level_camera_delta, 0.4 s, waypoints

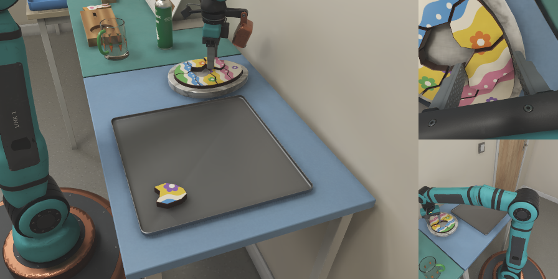R 24 542 1044, 0 100 0, 14 0 99, 62. Camera 589, 2 64 77, 100 -3 0

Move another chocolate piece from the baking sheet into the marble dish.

R500502500500500500515
